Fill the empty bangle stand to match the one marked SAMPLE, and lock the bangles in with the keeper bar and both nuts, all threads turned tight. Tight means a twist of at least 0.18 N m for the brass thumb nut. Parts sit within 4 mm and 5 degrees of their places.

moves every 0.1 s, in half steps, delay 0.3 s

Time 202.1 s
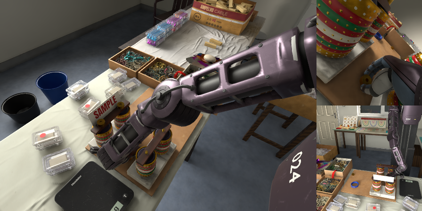C547 R482666334500600500545500589021t513522604i521555605m505556605r492534551l482533546e513570316

R503426499500482500500t502515496i498492498m499493498
R508428495500470500500t501515496r500501499l500501499
R510442492500464500500r500501499
R510460492500462500500
R507470493501460498500r500501499
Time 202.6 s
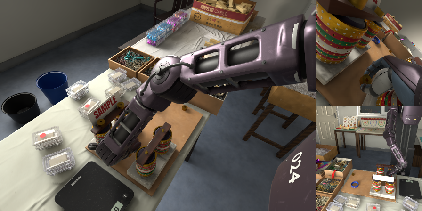C547 R482658334500600500542500591020t513522604i520555605m506556605r492535548l482534544e512561328

R507472493501460498500
R507472493500460500500
R507474493500460500500
R507474493500460500500e517482529
R508472491500460500500e525484532
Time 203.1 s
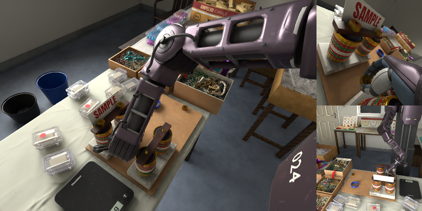C547 R484646333500600500509500600020t513522604i520555606m505556605r492536547l482535543e513551339

R510472492500460500500e531488533
R509472494500460500500e531488530
R507474493500462500500e535490531
R507474493500462500500e533486530
R508474491500460500500e538488530
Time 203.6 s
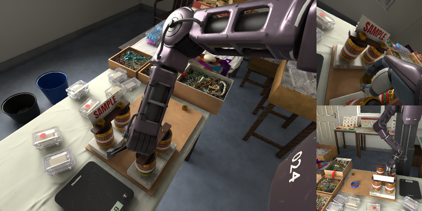C547 R486638331500600500468500595020t513522604i520555606m505555605r492536547l482535543e518546347

R508472491500460500500e547492531
R507472493500460500500e552496530
R507472493500460500500e555494529
R507474493500460500500e556494527
R507474493500460500500e555492525
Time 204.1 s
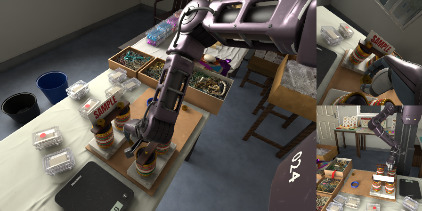C547 R488632329500600500437500577020t513522604i520555606m505555605r492536547l482535543e528543355

R510474492500460500500e552488522
R510476492499462502500e542482519
R511480490500460500500e540486515
R513484487500460500500e538486514
R517490484498460499500
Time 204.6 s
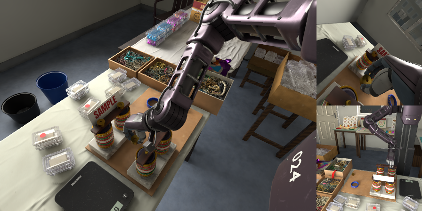C547 R490625328500600501413500549020t513522604i520555606m505555605r492536547l482535543e542541361

R518494485498460499500e530488509
R519498484500460500500e534496506
R521502480500460500500
R521502480500462500500t500515496
R519504484500466500500e521496504
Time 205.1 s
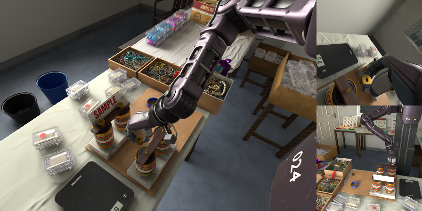C547 R494621325500600500401500515020t513522604i520555606m505555605r492536547l482535543e550537365

R516506486500472500500e520500503
R512508488500480500500
R507506493498488499500
hold
R498500499500500500500
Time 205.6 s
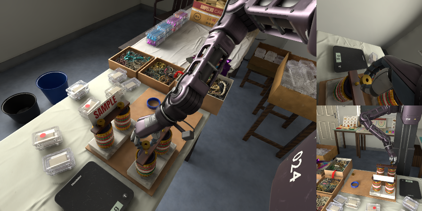C547 R499622321500600501402500482020t512523604i520555606m505556605r492536547l482535543e556537365

hold
hold
Re490492501
Re476482501
Re467478501
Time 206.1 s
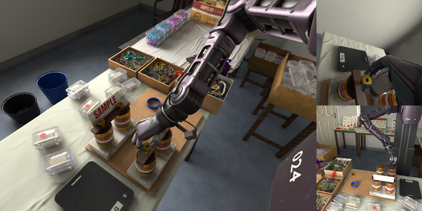C547 R499623320500600500403500477020t512523604i520555606m505556605r492536547l482535543e556537365

Re463478499
Re472482499
hold
hold
hold
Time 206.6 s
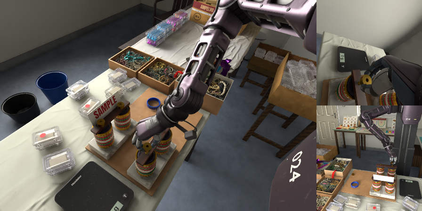C547 R499623320500600500403500477020t512523604i520555606m505556605r492536547l482535543e550533366

R499500497
R499504497
R498508496
R498510496e508514498
R500512496
R502510497
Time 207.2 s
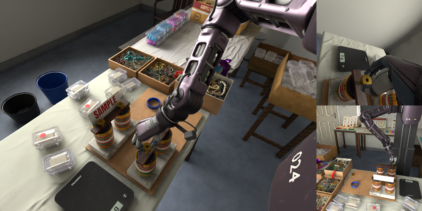C547 R499623320500600500403500477020t512523604i520555606m505556605r492536547l482535543e548532365

R499510497
R499510497
R499512497e508514498
R499510497e511516497
R501506498e507508500
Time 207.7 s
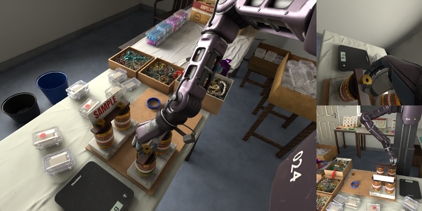C547 R499627320500600500403500477020t512523604i520555606m505556605r492536547l482535543e548535365

hold
hold
hold
R501500498500514500500
R500498500500534500500e524524496
R500498500500568500500t503514496
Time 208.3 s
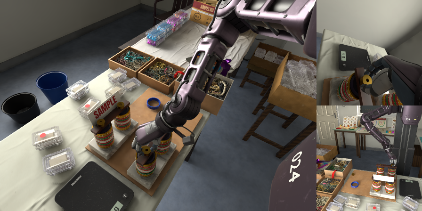C547 R499629320500600500403500477020t512523604i520554605m504556605r492536547l482535543e550537364

R500498500500590500500
R501498498502574501500e493542481
R501498498502542501500
R501498498
R501498498500504500500
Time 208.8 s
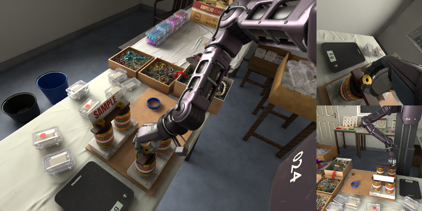C547 R499628320500600499402500520020t513523604i520555606m504556606r492536547l482535543e553545362

hold
hold
Rt500507499i499496499m500496499
R501498498500490500500t500501500i500500501m500499500
R501498498500452500500t500498500i500502500m500502500
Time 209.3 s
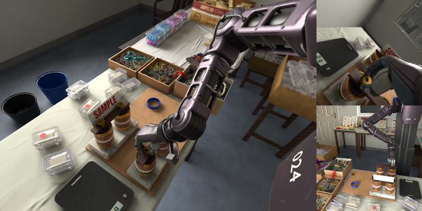C547 R499629320500600500408500539020t513523604i520555606m504556606r492536547l482535543e551549360

R501500498501412498500t500496500i500504500m500504500
R501500498501392498500t499494500i500508499m500506500r500500501l500500501
R499498497500386500500i500506499r500497503l500500503
R498498496499384502500t500498500i500503500r500498505l500499503
R497498498497384501500m501500499r500499503l501498505
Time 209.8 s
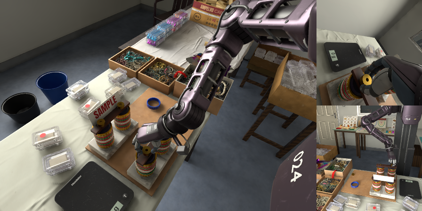C547 R499629320500600501400501497027t513519605i520558606m504559606r492536547l482535543e553544363

R498498499498384499500i499499500r500500502l501498503
R500498500501384498500r500500502l501499502e402464473
R500498500501384498500l500500502e424490470
R501498498501384498500r500500502e445514471
R503500499501386498500r500500502l500500501e457530471
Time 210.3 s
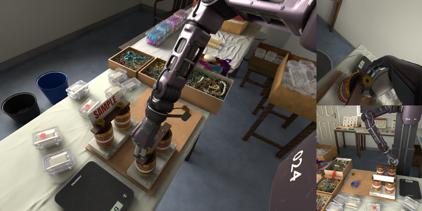C547 R499629320499600500443499418034t513516605i520563606m505562605r492534551l482533548e538529363

R503500499503384499500e464540471
R500500500503384499500r500500501e468544468
R498500499503386499500r500500501e456530461
R499500497503386499500
R498498496503386499500
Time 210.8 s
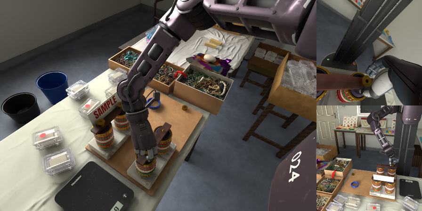C547 R500628320499600499552500415033t513516605i519562605m505562605r492534555l482533550e524533356

R498498496503384499500
R499498497503384499500e442482448
R499500497502382501500
R499498497500390500500
R500498496501430498500
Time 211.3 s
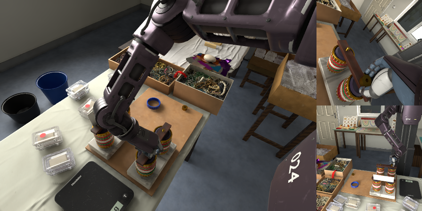C547 R499629320500600500600500501033t513516605i519562605m505562605r492534555l482533550e511536345

hold
hold
hold
Rt500506500i500495500m500495500
hold
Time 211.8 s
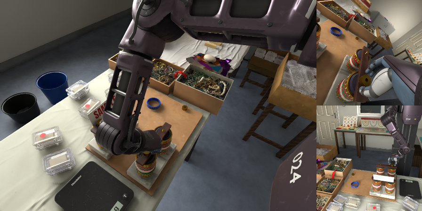C547 R499628320500600500580500560033t513516605i519562605m505562605r492534555l482533550e503532337

Rt500505500i500495500m500495500
R499500497500502500500t499500500i500495500m500495500
R501500498500504500500i500495500m500495500
R501500498500514500500t500503499i500499499m500500499
R499500497500550500500t501510498i500498499m500499499r500500499l500500499
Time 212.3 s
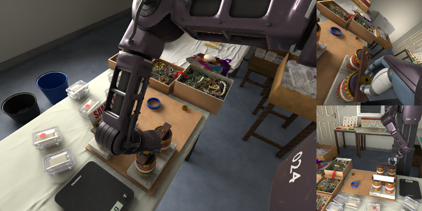C547 R499628320500600500581500559024t513520605i519557605m505557605r492534555l482533550e503532337

R499500497500590500500t502515496i500496498m500496498r500500497l500500498
R501498498500608500500t502512497i499495499l501500498e539512540
R502498497500612500500t502512497i499494499m499493498r500500498l501500498
R502498497502616501500t502513497r500500498l501500498
R502498497501616503500i499494498r500500498
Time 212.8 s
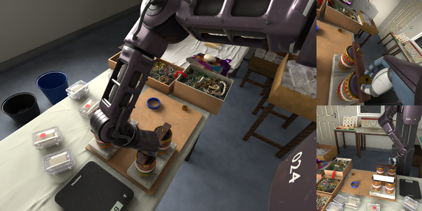C547 R499629320500600500596500527021t513522604i520556605m506556605r492534554l482533549e506534340

R502500497499616502500i499494498r500500498l500500498e580516554
R501500498499614502500
R501498498500614500500r500500498l500500498
R501498498500612500500
R499498497499614502500
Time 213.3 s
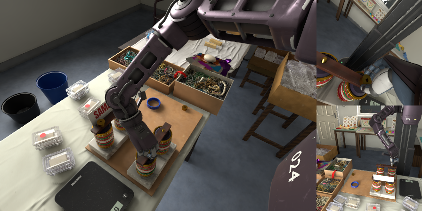C547 R499629320500600500564500423020t513522604i520555605m505556605r492534550l483533546e521538353

R499500497501616503500r499501499l500501499
R500498496501614503500
R500498493499608502500
R499498495498586503500e476462501
R499498497499562502500r500501499l500501499
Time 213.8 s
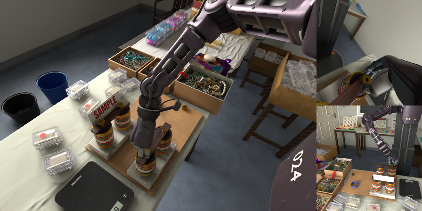C547 R499629320501600501466501406020t513523604i520555605m505556605r492534548l482534544e542536363

R501498498503550499500e506502501
R501498498503546499500
R501498498500554500500e530522504
R499498497499578502500e553550502
R499498497500600500500e567576494
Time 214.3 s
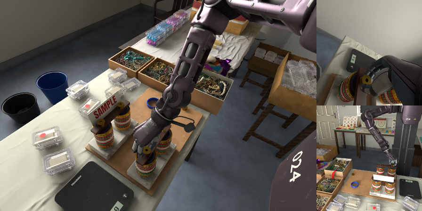C547 R499629320500600500417500444020t513522605i520554605m505555605r491535547l482535543e540530364

R501498498500608500500
R501498498502592501500
R499498497502554501500
hold
hold
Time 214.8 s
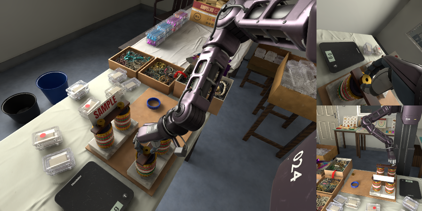C547 R499628320500600499403500523020t513523605i520556605m505556605r491535547l482535543e551543363

Rt501511497r500501500
R499498497500492500500t500505499i499497500m500497499
R499498497500454500500t500499500i500501500m500501500r500499500
R501500498500412500500t500498500i500503500m500503500r500499500
R501500498500390500500t500496500i500505500m500505500
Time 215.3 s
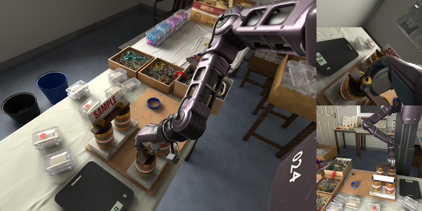C547 R499629320500600500407500538020t513523605i520556605m505556605r492536547l482535543e550548360

R500498500500386500500t499494500i500506500m500506500r500500502l500499501
R498498499500384500500t499496500m500503500r500499505l500498505
R498498496500384500500i500501500l500499504
R499498497501384498500m501500500
R500498500501386498500r500500502l500500501e414472476
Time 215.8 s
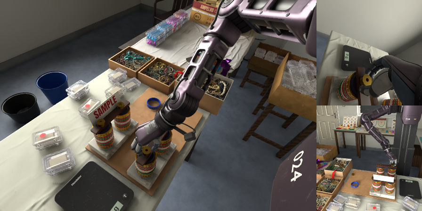C547 R499629320500600500410500457032t514517605i520561605m505562605r492535548l482534544e551537365

R500498500499386497500l500500501e434496474
R503500499499384497500r500500502e453520474
R503500499501384498500r500500502l501500501e463538473
R503500499503382499500l501500501e467546470
R501500498503386499500r500500501l500500501e458538465
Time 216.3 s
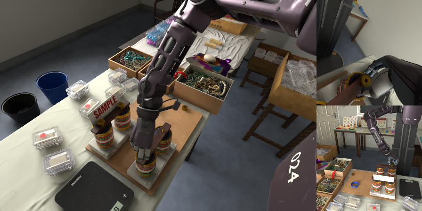C547 R499628320499600499491499400033t513516605i520562605m506562605r492534553l481533548e531529361

R499500497503386499500l500500501
R499500497503384499500
R499500497503384499500
R499498497503386499500l500500501
R501498498503386499500
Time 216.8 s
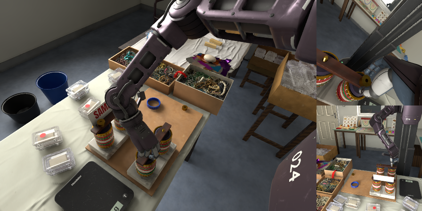C547 R499628320499600499582500443033t513516605i520562605m506562605r492534555l482533549e520537352

R501500498503384499500
R500498496501392498500
R500498496501432498500
R499498497500474500500
hold
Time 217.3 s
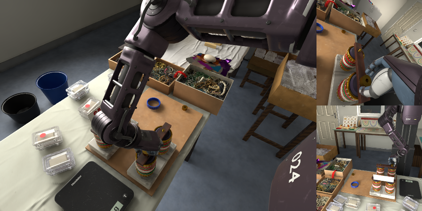C547 R499629320500600500591500542033t513516605i520562605m506562605r492534555l482533550e506534340

R501500498
hold
hold
Rt500506500i500495500m500495500
R499500497
R499500497502502501500t500506500i500495500m500495500
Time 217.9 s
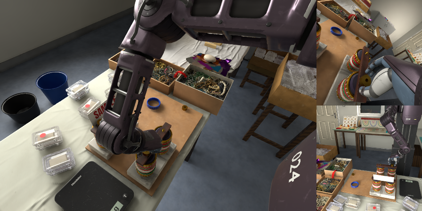C547 R499628320500600500580500560033t513516605i520562605m506562605r492534555l482533550e504533338

Rt500501500i500495500m500495500
R501500498500504500500i500495500m500494500
R501500498500514500500t500505499i500498499m500498499
R499500497500550500500t501512497i499497499m499498498r500500499l501500499
R500500496500590500500t501517495i499495498m499495497r500500497l501500498e527510528
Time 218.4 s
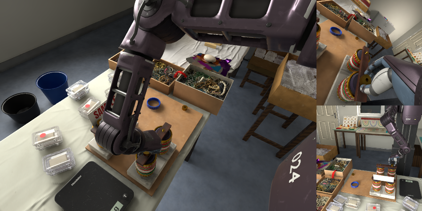C547 R499629320500600500581500559023t513520605i520556606m506556606r492534555l482533550e503533337

R501500498500610500500t502513497i499495499m500495498
R502500497500612500500t502513497i499494498m500494498l500500498
R502498497500614500500r500500498l500500498
R502498497499614502500t502513496r500500498
R502498497499612502500t502512497i499495499r500500498l500500498
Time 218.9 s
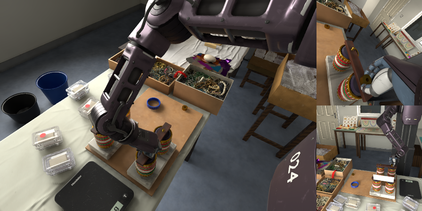C547 R499629320500600500600500497020t512523604i520555605m505556605r492534553l482533548e509535343

R502500497499614502500t502514496i499494498r500500498e571498548
R502498497500614500500r500500498l500501498
R500498496500612500500r500501498
R500498496499612502500l500501498
R499498497499614502500
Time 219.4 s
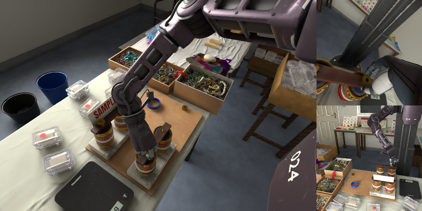C547 R499629320500600500547500412020t513523604i520555605m505556605r492533550l482534545e525537355

R500498496499614502500t502512497i498495499r500501499
R499498495499610502500t502513497i498494499
R497496493499598502500e483468501
R498498496500586500500t503514496r499501499
R501500498503578499500t503516495i500496498e522520502
